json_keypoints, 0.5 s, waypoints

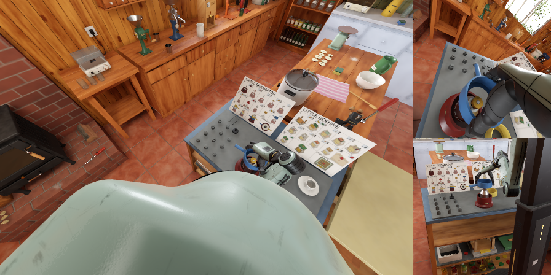R 486 -46 214, 0 0 -100, 68 73 0, 115, tips 19 -15 146, 27 130 145, 5 128 149, -16 124 146. Base. Camera 89 34 940, 45 26 -85, 50 -87 0
{"arm": {"points": [486.3, -46.5, 333.8, 440.1, -95.8, 213.7, 532.5, 2.9, 213.8], "thumb": [18.8, -14.5, 146.1], "index": [27.3, 130.3, 145.4], "middle": [5.1, 127.8, 149.2], "ring": [-15.6, 124.0, 146.3]}, "base": [0.0, 0.0, 0.000]}

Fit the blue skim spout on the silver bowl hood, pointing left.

{"arm": {"points": [487.2, -47.5, 260.4, 442.6, -94.5, 140.3, 531.9, -0.4, 140.4], "thumb": [17.6, -2.6, 148.9], "index": [26.9, 120.3, 148.8], "middle": [5.6, 118.7, 150.2], "ring": [-15.6, 123.5, 146.5]}}
